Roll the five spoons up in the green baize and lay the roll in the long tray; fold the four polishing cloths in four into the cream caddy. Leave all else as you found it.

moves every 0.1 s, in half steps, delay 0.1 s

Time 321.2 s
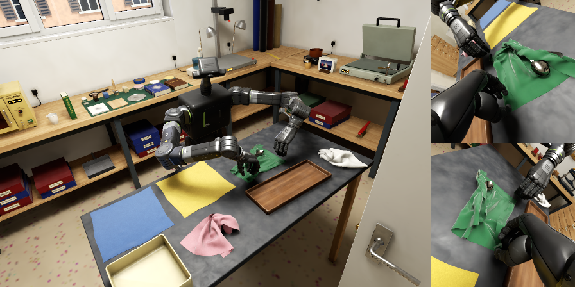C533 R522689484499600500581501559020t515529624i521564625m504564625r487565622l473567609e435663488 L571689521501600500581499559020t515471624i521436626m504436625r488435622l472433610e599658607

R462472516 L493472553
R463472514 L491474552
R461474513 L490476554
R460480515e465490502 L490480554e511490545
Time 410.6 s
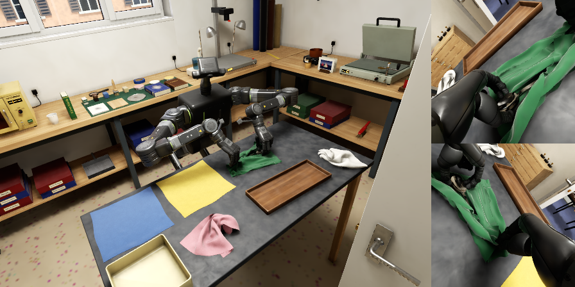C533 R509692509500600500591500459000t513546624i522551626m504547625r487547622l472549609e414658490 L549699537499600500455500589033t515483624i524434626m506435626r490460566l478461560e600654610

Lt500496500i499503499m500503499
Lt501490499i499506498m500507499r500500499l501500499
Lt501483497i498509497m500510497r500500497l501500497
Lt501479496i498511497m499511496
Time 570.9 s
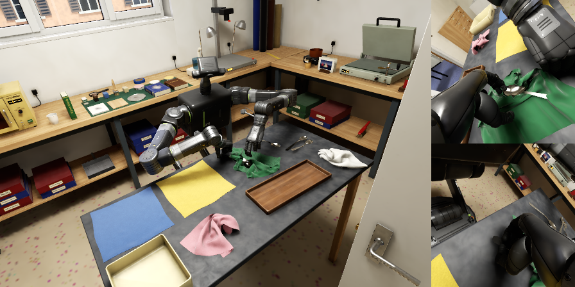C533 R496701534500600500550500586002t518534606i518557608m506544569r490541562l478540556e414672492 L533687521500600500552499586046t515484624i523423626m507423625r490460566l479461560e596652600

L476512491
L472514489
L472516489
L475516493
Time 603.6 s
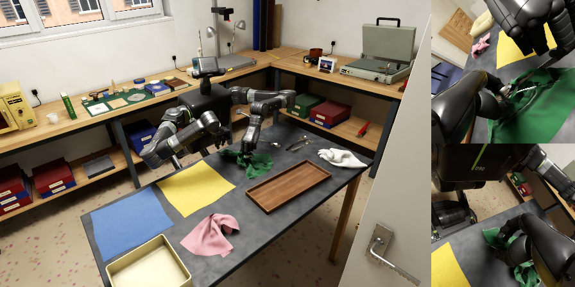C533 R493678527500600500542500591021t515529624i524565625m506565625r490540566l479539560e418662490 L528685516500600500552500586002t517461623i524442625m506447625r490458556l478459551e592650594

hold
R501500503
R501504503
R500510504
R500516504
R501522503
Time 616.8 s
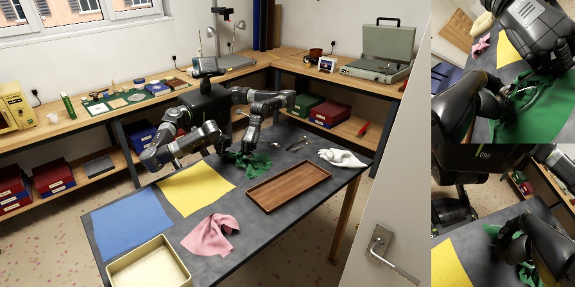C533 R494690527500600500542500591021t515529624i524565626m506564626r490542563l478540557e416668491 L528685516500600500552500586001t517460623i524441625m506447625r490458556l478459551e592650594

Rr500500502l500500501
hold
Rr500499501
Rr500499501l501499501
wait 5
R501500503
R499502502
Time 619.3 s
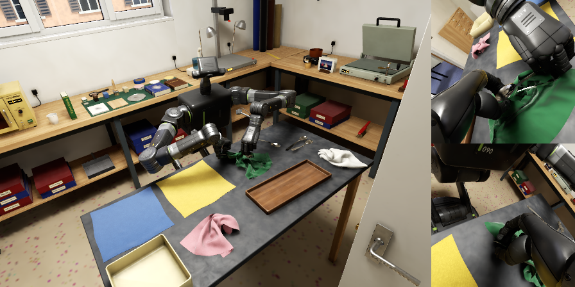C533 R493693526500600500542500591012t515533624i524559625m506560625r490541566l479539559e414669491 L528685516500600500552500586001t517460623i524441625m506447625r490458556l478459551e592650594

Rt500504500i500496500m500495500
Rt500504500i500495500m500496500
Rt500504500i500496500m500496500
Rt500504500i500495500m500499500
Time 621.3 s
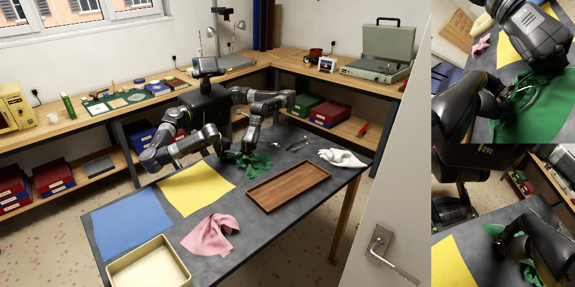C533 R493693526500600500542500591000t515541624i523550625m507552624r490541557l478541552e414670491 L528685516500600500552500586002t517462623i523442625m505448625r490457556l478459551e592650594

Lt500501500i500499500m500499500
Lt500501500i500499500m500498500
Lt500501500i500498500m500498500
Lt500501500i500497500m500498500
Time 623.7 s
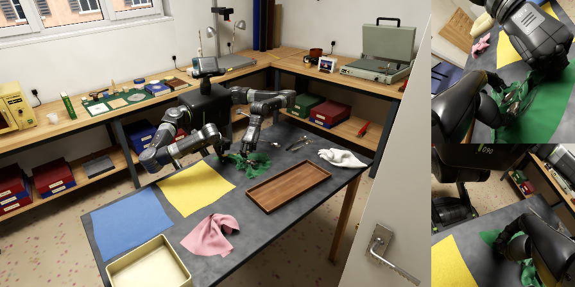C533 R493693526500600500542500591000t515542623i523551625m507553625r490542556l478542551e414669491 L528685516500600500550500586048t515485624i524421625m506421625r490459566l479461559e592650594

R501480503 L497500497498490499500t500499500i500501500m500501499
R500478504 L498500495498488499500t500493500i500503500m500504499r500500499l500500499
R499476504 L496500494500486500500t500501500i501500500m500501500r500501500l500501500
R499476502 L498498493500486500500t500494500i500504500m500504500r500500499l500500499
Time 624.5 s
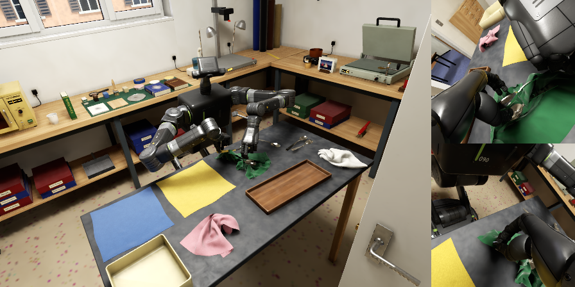C533 R493686526500600500542500591000t515542623i523551625m507553625r490542556l478542551e416667490 L527685513500600500536500593038t515479624i524426625m506426625r490460566l478461560e591648592

R501486503 L498498499498494499500
R501490503 L497498501500496500500
R499494502 L499498502
Rm497483489r499501500 L499498502500498500500
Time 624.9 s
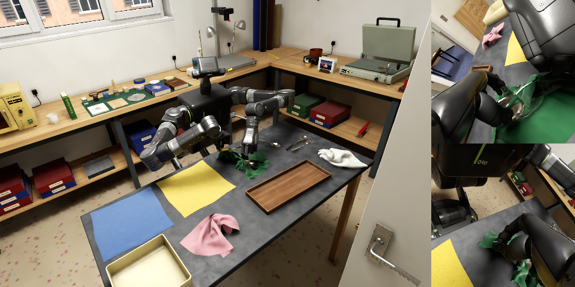C533 R493683526500600500542500591000t515542623i523551625m507553625r490542556l478542551e417665490 L526685512500600500531500595039t515480624i524426625m506426626r490460566l478461560e590648591

L501498503
hold
L501498503
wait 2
Lt500496500i500505500m500506499
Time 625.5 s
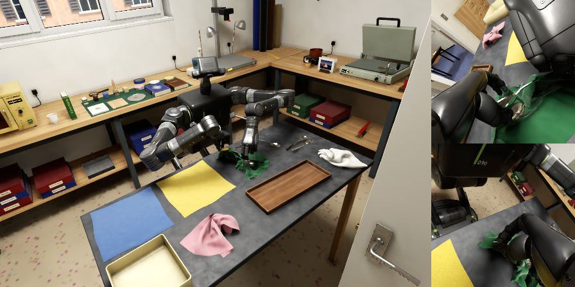C533 R493683526500600500542500591000t515542623i523551625m507553625r490543556l478542551e417665490 L526685512500600500531500595039t515480624i524426625m506426626r490460566l478461560e590648590

hold
Lm500505500
Lt500497500i500505500m500504500
Lt500497500i500505500m500504500
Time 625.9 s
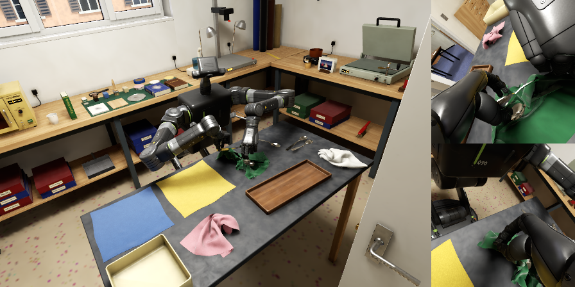C533 R493683526500600500542500591000t515542623i523551625m507553625r490543556l478542551e417665490 L526685512500600500531500595031t515477624i524431625m506431625r490460566l478461560e590648590

Lt500497500m500505500
Lt500496500i500505500m500505500
Li500505500m500504500
Lt500496500i500505500m500505500
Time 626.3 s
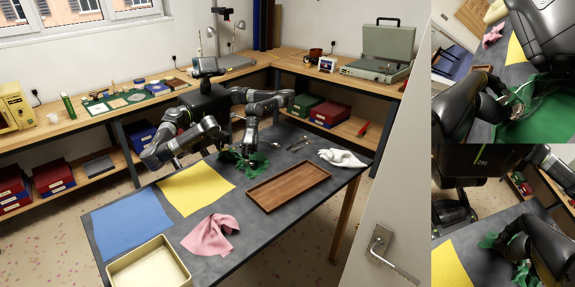C533 R493683526500600500542500591000t515542623i523551626m507552625r490543556l478542551e417665490 L526685512500600500531500595020t515473624i524437625m506438625r490460566l478461560e590648590

Lt500496500i500505500m500505500
Lt500496500i500505500m500505500
Lt500496500i500505500m500505500
Lt500496500i500505500m500505500
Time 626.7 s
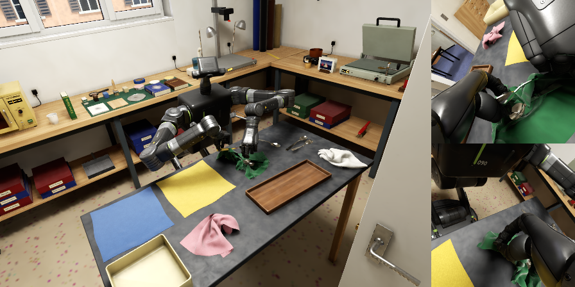C533 R493683526500600500542500591000t515542623i523551626m507552625r490543556l478542551e417665490 L526685512500600500531500595012t515469624i524443625m506443625r490460566l478461560e590648590

Lt500501500i500505500m500505500
Lt500499500i500503500m500501500
Lt500494498i499502498m500502498r500500499l501500499
Lt501484495i498505497m500505496r500500497l501500497
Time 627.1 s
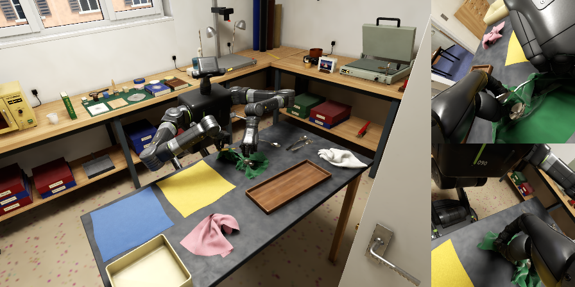C533 R493683526500600500542500591000t515542623i523551626m507552625r490543556l478542551e417665490 L526685512500600500531500595004t515467624i524448625m506447625r490460566l478461560e590648590

Lt503477491i498509495m499509494
Lt502481492r500500497
Lt502487495i499507498m499505498r500500497l501500497
Lt501497500i499502500m500501501r500500497
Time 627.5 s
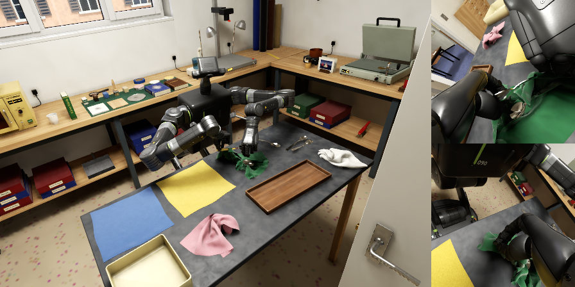C533 R493683526500600500542500591000t515542623i523552626m506552624r490543556l478542551e417665490 L526685512500600500531500595000t515457621i524450624m505451622r490460563l479461557e590648590

Lt500505502i499499501m501497502r500500497
Rt505534481i495480490 Li500499501m501498502r500500497l500500498
Lt500502501i500501500m501499501r500499498l500499498
Lt500496499i500503499m500502500l499499499
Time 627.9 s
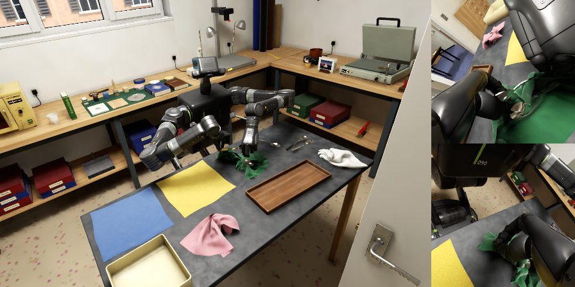C533 R493683526500600500542500591000t516542623i525551626m507552624r490543556l478542551e417665490 L526685512500600500531500595000t515462623i523449625m506449624r491460559l479460553e590648590

Lt501486496i498507497m499507497r499499500l500499500
Lt503479491i497510495m499510494r499499499l500499500
Lt502484493i498508497m499507496r500499498l500499498
Lt501493497i499505498m499504498r500499497
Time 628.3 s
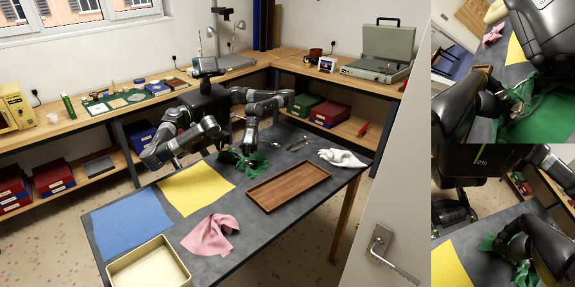C533 R493683526500600500543500590000t516541624i525551626m507552624r490543556l478542551e417665490 L526685512500600500531500595000t516458622i523451624m507452623r490458558l479459553e590648590

Lt500502500i500500501m499499501
R500498504498498499500i493480489m498484490 Lt500503501r500499499
Lr500500501l500500501
Lr500500502l501501502
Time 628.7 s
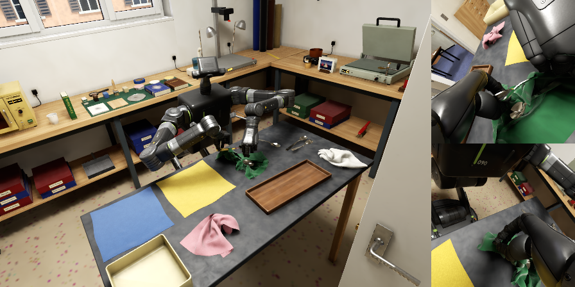C533 R493683526500600500542500591000t515542623i524551626m506552624r490543556l478542551e417665490 L526685512500600500531500595000t515461623i523450625m506451624r490458557l478459551e590648590

Lt500499500i500501499r500501503l501501503
Lt500495499i499503499m500502500r500501503
Lt501493498i499504498m500503499r499500500l500499500
Lt500499500i500501500m500501500r500499498l500499499
Lt500499500r500499499l500500499
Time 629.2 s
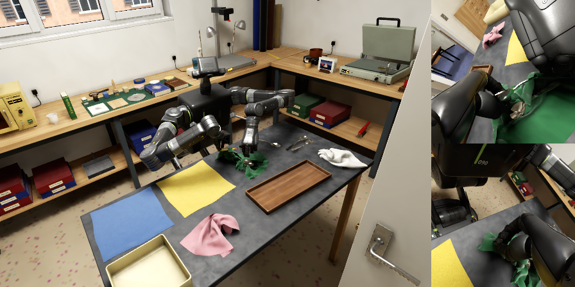C533 R493683526500600500542500591000t515542623i523552625m506552624r490543556l478542551e417665490 L526685512500600500531500595000t515460623i523451625m506452624r490458559l479459554e590648590

Lr500500501l500501501
Ll501501501
Lt500502500i500497500m500495500r500500502l500500502
Lt500509501i501492500m500487501r500501504l500500502
Lt500513501i501484500m500484501r500501505l501502503
Lt500512501i500483501m500485501r500500503l501502503
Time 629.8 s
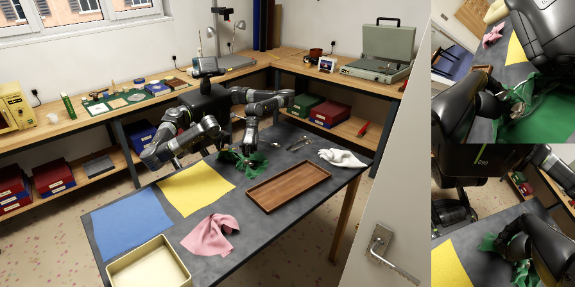C533 R493683526500600500542500591000t515542623i523552625m506552624r490543556l478542551e417665490 L526685512500600500531500595000t515463624i523449625m506447625r490458561l478460555e590648590

Li500488500m500491500r500500502l501501503
Lr500500502
hold
Lr500501501l500500501
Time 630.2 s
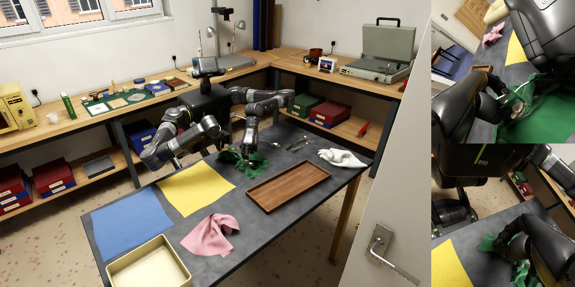C533 R493683526500600500542500591000t515542623i523551625m506552625r490543556l478542551e417665490 L526685512500600500531500595027t515475625i524432625m506432625r490459565l479461559e590648590

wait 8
L499496504
L499492504500502500500
L498488506500504500500
L497484507500504500500
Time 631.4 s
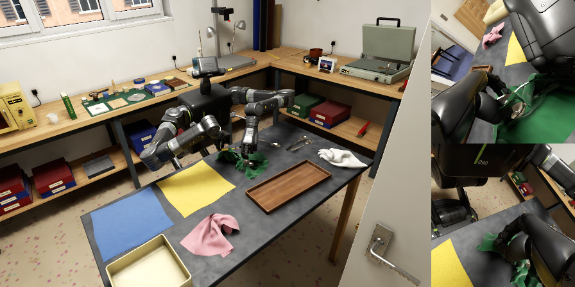C533 R493683526500600500542500591000t515542623i523551625m506552625r490543556l478542551e417665490 L526685512500600500531500595028t515475625i524432625m506432625r490460566l479461559e590648590

L495480509500506500500
L495478509500506500500
Rt504534481i495479489 L495480509500506500500
L495482507498506499500
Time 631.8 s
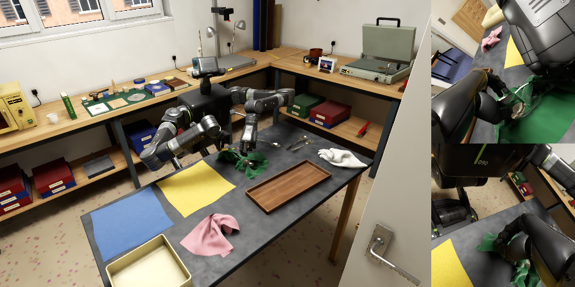C533 R493683526500600500542500591000t515542623i523551625m506552625r490543556l478542551e417665490 L525681514500600500535500594028t515475625i524432625m506432625r490460566l479461559e590646591

L497486507
L498488506500502500500
hold
hold
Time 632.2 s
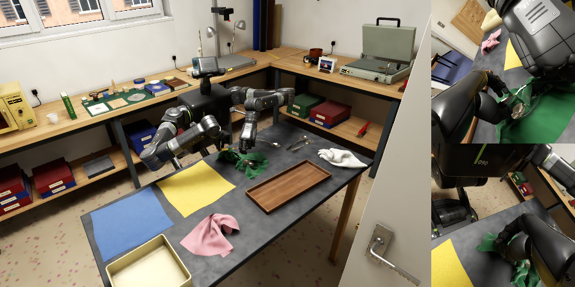C533 R493683526500600500542500591000t515542623i523551625m506552625r490543556l478542551e417665490 L525679514500600500537500593028t515475625i524432625m506432625r490460566l479461559e590646591

hold
Lt500496500i500503500m500503500
Lt500494500i500505500m500505500
Lt500494500
Lt500494500i500505500m500505500
Lt500500499i500505500m500505500
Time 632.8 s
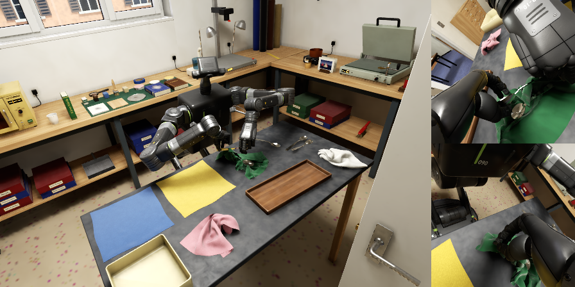C533 R493683526500600500542500591000t515542623i523551625m506552625r490543556l478542551e417665490 L525679514500600500537500593020t515471625i524436625m506436625r490460566l479461559e590645591

Lt500501500i500505500m500505500
Li500505500m500505500
Li500505500m500505500
Li500505500m500505500
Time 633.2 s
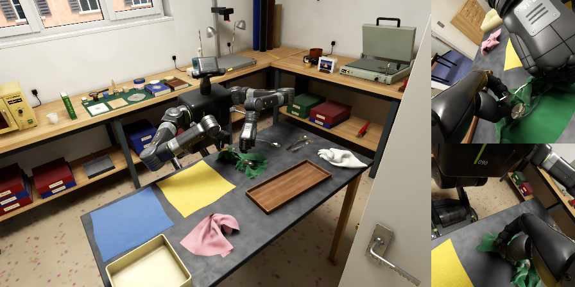C533 R493683526500600500542500591000t515542623i523551625m506552625r490543556l478542551e417665490 L524679514500600500537500593014t515471625i524442625m506442625r490460566l479461559e590645591

Li500506500m500505500
Lt500496499i499503500m500501500
Lt501490497i499502498m500502498r500500499l500500499
Lt502482495i498505497m499505497r500500497l500499498
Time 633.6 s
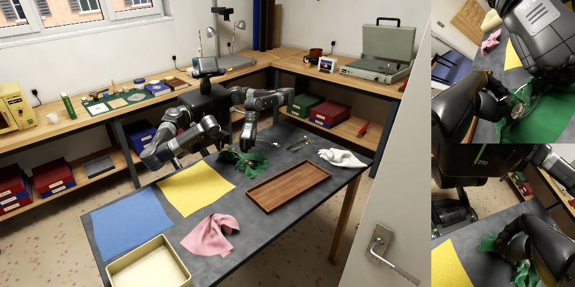C533 R493683526500600500542500591000t515542623i523551625m506552625r490543556l478542551e417665490 L524679514500600500537500593008t515471625i524448626m506447625r490460566l479461559e590645591

Lt503475491i498509495m499509494l501500497
Li497512495m499509495r500500497l501499497
Lt502482493i497513494m500509495r500500497
Lr500500497l501500498
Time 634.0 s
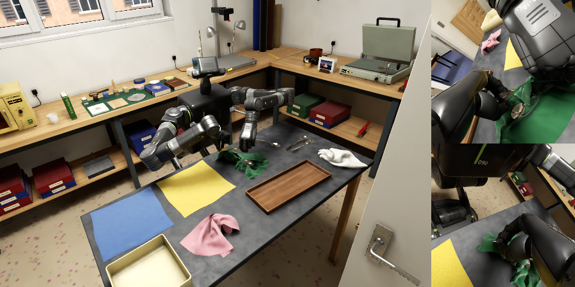C533 R493683526500600500542500591000t515541624i523551625m506552624r490543556l478542551e417665490 L525679514500600500537500593000t516461622i523447625m505449623r490460563l479461556e590645591

Lr500500497l500500498
Lt501482493i497512495r500500497l500500498
Ll500500498
hold
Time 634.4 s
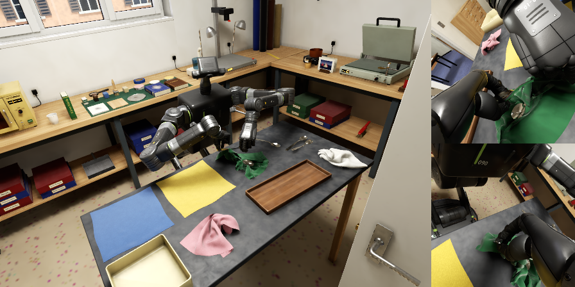C533 R493683526500600500542500591000t515541624i523551625m506552624r490543556l478542551e417665490 L525679514500600500537500593000t516462623i524449624m507451623r490460559l479460554e590645591

Lr500499498l500499498
hold
hold
R499496502500500500500t501519492i497489495m499492495 Lr499499499l500499499
Rt501500500i500499500m500499500
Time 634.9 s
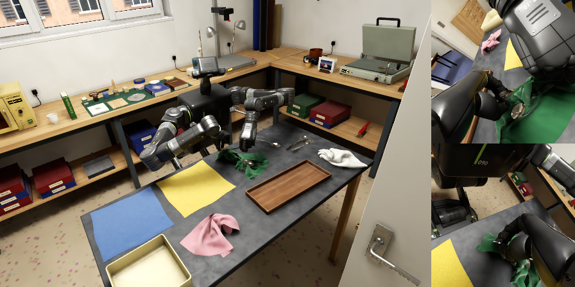C533 R493683526500600500542500591000t515541624i523551625m506552624r490543556l478542551e417665490 L525679514500600500537500593000t516462623i524449624m507451623r491459557l479459551e590645591

Rt500499500i500501500m500501500 Lt501481492i496512495m498508496r499499499
R501498503t500499500i501502500m500502500 Lt502482493i497508497r500498499
Rt500499500i500502500m500502500
Rt500499500i500503500m500503500 Lt503483493m500506497
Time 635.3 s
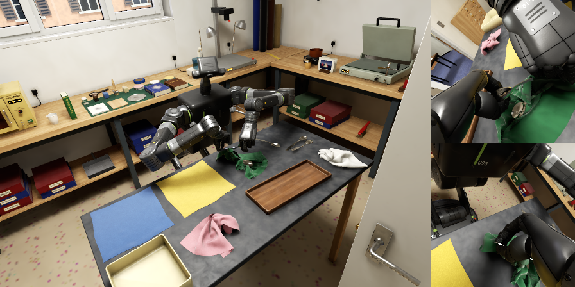C533 R493683526500600500542500591000t515538624i523553626m506554625r490543556l478542551e417665490 L524679514500600500537500593000t515457622i522451624m505453622r490458556l478459551e590645591

Rt500491500i500510500m500509500r500500503l500499503 Li498510496m501507497
Rm500509500r500499504 Lt503483493
Rt500494500r500498507l501498506 Lt503483492i498511495m500508496
Rm500502501l501499503 Lt501489496i500508497m498506498
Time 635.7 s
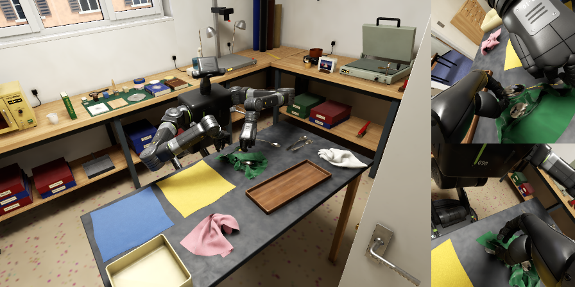C533 R493683526500600500542500591017t515531624i523562626m506562625r490542559l478541553e417665490 L525679514500600500537500593000t517456622i521452624m508452623r490457556l478459551e590645591

Rr500501504l500500502 Lt500492497i500506498m498504499l500499500
Rr500500502l500500502 Lt500489496i499507497m498505498
Rr500500502 Lt501485493i497509496m498507496
Lt501482492i497510495m499508495
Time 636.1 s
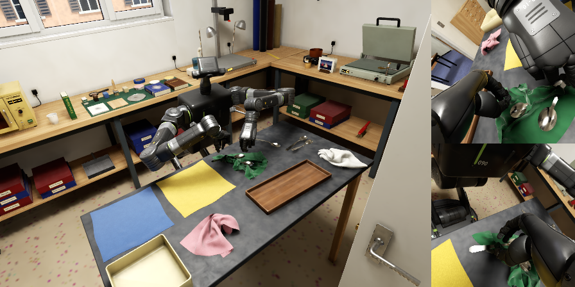C533 R493683526500600500542500591018t515530624i523564626m506563626r490541564l478540557e417665490 L524679514500600500537500593000t516457622i523451625m506453623r490457556l478458551e590645591

Rl501500502 Lt502481491i497511495m499508495
Rr500499501
Rt500504500i500495500m500495500l501499502 Lt501487495i497509497m498505498r500499498l500500499
R500500504t500505500i500494500m500494500 Lt500496498i498504498m498500500l500499498
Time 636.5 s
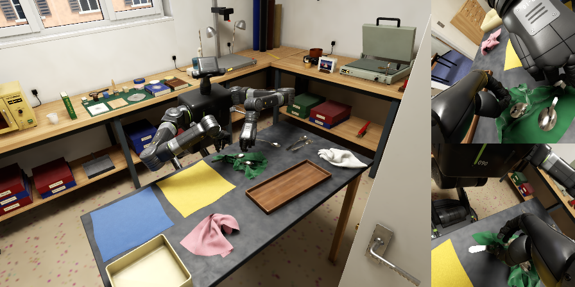C533 R493683526500600500542500591018t515530624i523564626m506563626r490540565l479540559e417665490 L524679514500600500537500593000t517456622i524450625m507454623r490457556l478458551e590645591

R500504504 Lt499503501i500501500m498497502l500500499
R502508507500502500500i500498499m500498499 Li500501499r500501502l501501502
R503512508500504500500t501510497i499494498m500495498r500500498l500501498 Lt500502500r500502504l501502504
R505514510500504500500t500501500i500499500m500500499r500501500l500501500 Lr500502505
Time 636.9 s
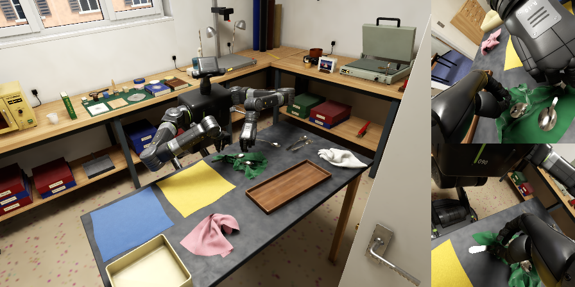C533 R493684527500600500543500591008t515535624i523558625m506557625r490540566l479539560e417666490 L524679514500600500537500593000t516459623i524450625m505452624r490457555l478458550e590645591

R504516512500504500500t501506498i500497499m500497499r500500499l500500499 Ll501501503
R504516512500504500500t500496501i501502501m500502501r500500501l500500501
R504518512500506500500 Lm501500500r500500501
R504518512
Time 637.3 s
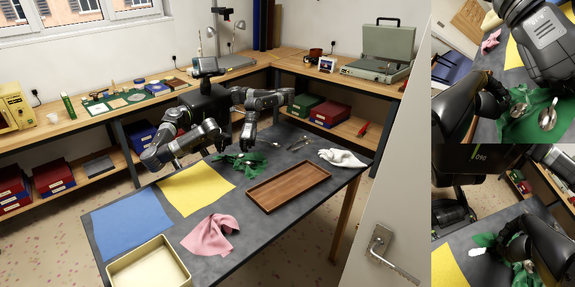C533 R494688529500600500545500589002t516539623i523556625m506556625r490540565l478539559e417667490 L525679514500600500537500593000t516459622i524450625m505451625r490458559l479459554e590645591

R504518512498504499500i500501500 Ll500500501
R507516511500504500500 Lt500499501r500500501
R505518510500506500500 Li499502500m500501500
R504518512500506500500
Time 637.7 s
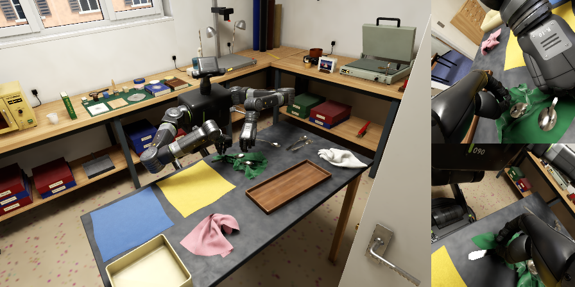C533 R495692530500600500548500588006t515536624i524557625m506557625r490540566l478539560e416669491 L524679514500600500537500593000t516459623i524450625m506451625r490458560l478460555e590645591

R504518512
R504516512500504500500 Lm500501499
R507516511500504500500
R505516510500504500500 Lt501498499
